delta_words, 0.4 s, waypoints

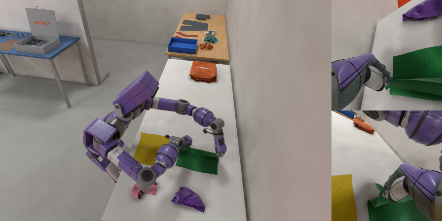R 152 1080 869, 4 98 20, 74 -16 65, 0, tips 15 41 123, 21 55 126, 4 55 125, -12 49 122. L 367 1079 804, 3 98 20, -30 -18 94, 0, tips 12 -48 121, 22 -53 125, 3 -56 126, -12 -48 122. Base. Camera 1956, 1 66 75, 100 -2 0

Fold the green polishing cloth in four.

R left 8 down 10 near 31 tipaway 3t505533483i499479490m501489494r500500500 L left 7 down 11 near 28 tipaway 3 tipright 1t507474486i498518491m501511494r500500500 B500500500
